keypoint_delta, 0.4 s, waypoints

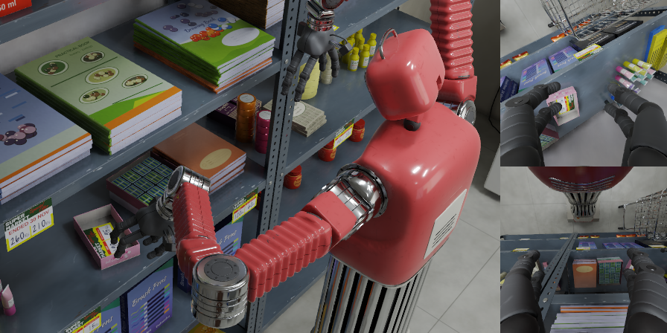R 219 937 1439, 0 100 0, -65 0 -76, 126, tips 18 -74 147, 18 74 147, -18 74 147, -18 -74 147. L -167 1229 1148, -51 86 4, -78 -45 -43, 70, tips 18 43 147, 18 -43 146, -18 -43 146, -18 43 146. Camera 2294, 5 64 76, 100 -8 0

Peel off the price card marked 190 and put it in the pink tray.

R499500500r500500500 L499499492480492482536516513t500518500i500481500m500481500r500519500
